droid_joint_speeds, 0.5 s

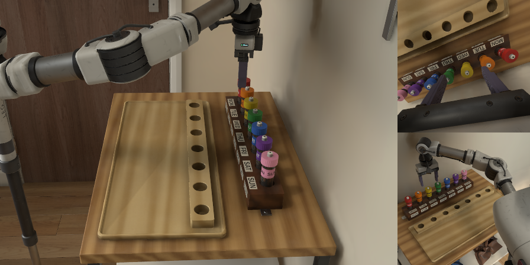R joints 6 105 -84 65 -79 101 -127, 789 294 193, 1 0 -100, -15 99 0, 75. Torso joints 601. Base. Camera 939 -804 696, -20 83 -53, 97 25 2

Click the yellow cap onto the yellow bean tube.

[0.37, 0.02, 0.21, 0.81, 0.16, 0.02, 0.49, 0.09, 0.000, 0.000, 0.000, 0.000]
